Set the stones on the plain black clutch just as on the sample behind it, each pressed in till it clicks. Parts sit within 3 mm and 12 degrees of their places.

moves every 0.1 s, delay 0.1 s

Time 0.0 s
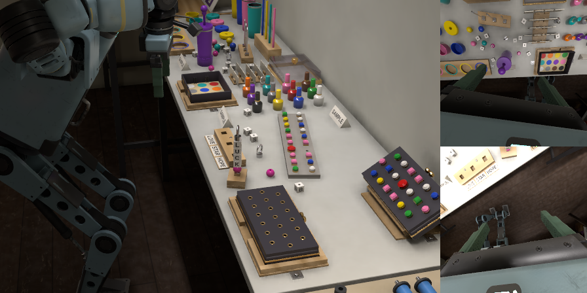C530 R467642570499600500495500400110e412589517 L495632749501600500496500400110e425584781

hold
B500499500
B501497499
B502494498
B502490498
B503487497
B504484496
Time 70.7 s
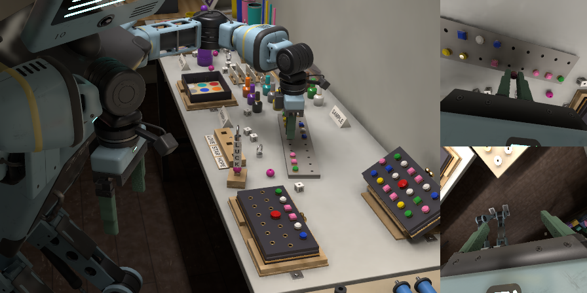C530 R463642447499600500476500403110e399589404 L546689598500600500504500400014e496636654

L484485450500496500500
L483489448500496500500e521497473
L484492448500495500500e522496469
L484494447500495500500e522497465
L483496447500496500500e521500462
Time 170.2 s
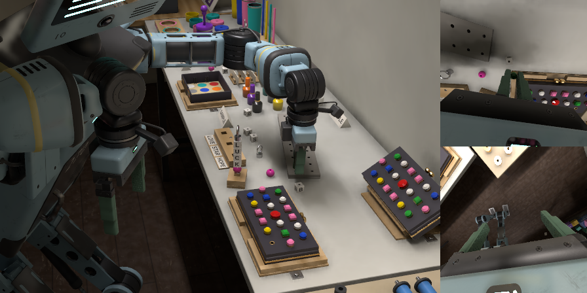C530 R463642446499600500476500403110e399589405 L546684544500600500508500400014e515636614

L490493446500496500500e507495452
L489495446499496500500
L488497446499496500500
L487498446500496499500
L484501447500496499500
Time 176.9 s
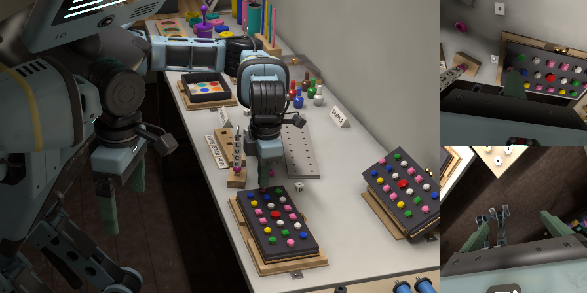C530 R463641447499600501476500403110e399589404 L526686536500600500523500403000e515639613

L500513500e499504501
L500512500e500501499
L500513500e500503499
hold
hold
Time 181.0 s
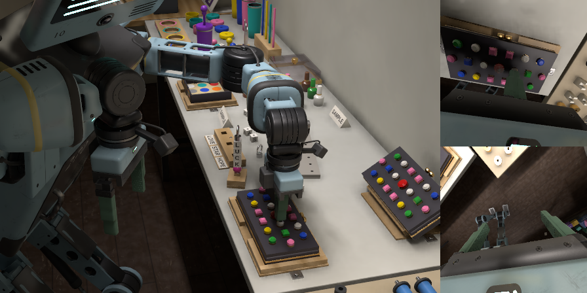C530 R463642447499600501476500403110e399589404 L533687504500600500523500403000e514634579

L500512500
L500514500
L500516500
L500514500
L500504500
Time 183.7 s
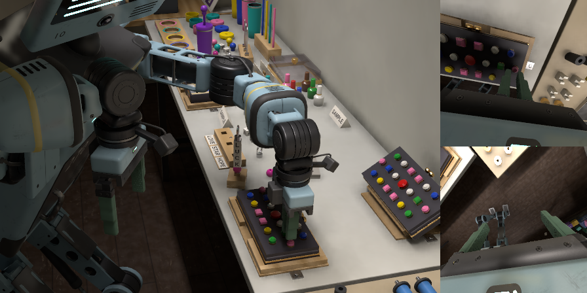C530 R463641446499600501476500403110e399589404 L535682490501600500523500403028e509630564

L474467523e512484532
L470469526e510485535
L468474529
L466477530
L464483531
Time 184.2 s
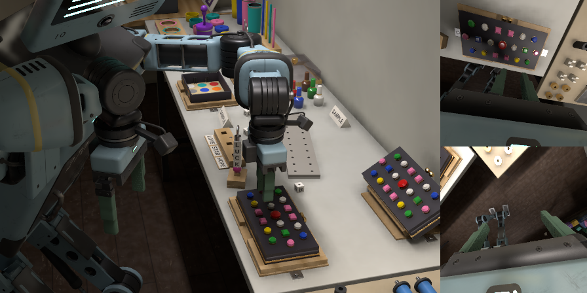C530 R463641447499600501476500403110e399589404 L520666504501600500523500403030e514623581

L463488532
L463493533e503497530
L466499530e502498528
L471503526
L479505518
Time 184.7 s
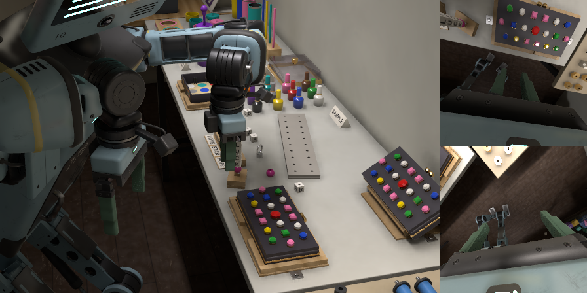C530 R463641447499600501476500403110e399589404 L502662520501600500523500403030e516621596

L487505511
L494503505
hold
hold
hold
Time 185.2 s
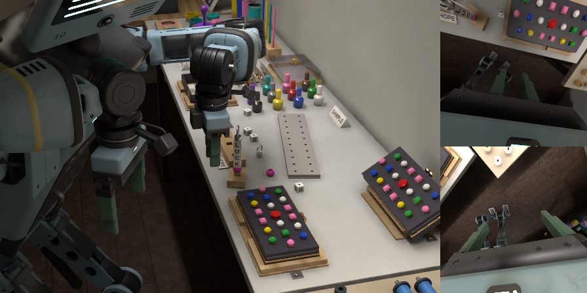C530 R463642447499600501476500403110e399589404 L497664525500600500523500403030e516622598

hold
hold
hold
hold
hold
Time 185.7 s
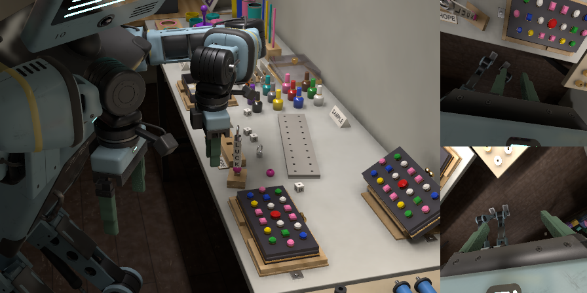C530 R463642447499600501476500403110e399589404 L497664525500600500523500403030e516622598

hold
hold
hold
hold
hold
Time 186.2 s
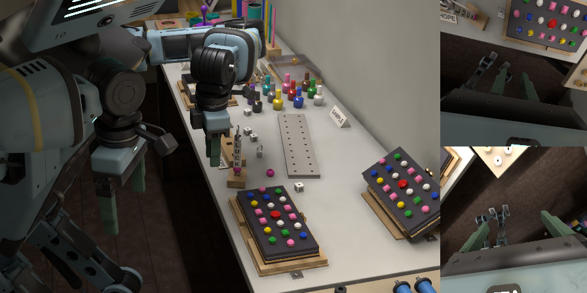C530 R463642447499600501476500403110e399589404 L497664525500600500523500403030e516622598

done
